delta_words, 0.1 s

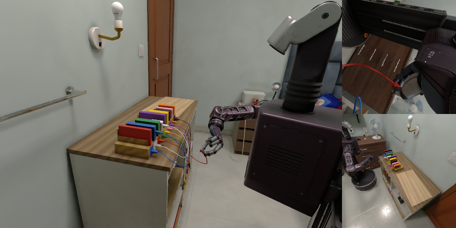R 142 376 607, -77 47 -43, 51 6 -86, 8, tips 12 28 104, 19 48 106, 5 49 105, -8 36 47, -18 35 43. Base. Camera 1214, 1 34 94, 100 -3 0

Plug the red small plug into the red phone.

R left 13 up 33 near 8 tipnear 2 cw 5 tipright 15 close 8t502518494i498490496m500492497r500500500l500500500
